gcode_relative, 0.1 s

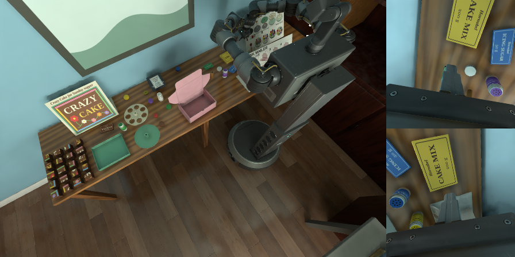R 672 -90 167, 29 3 -96, 95 10 29, 0. L 654 74 167, 29 2 -96, -95 -9 -29, 0. Base. Camera -312 775 1219, 39 -14 -91, -46 -89 -6

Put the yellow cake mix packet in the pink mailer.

T1 G91 G1 X1.4 Y-5.1 Z-8.7 A-2.0 B-0.2 C0.0 S0.0
T2 G91 G1 X1.5 Y-1.8 Z-8.6 A-1.3 B-0.2 C0.0 S0.0
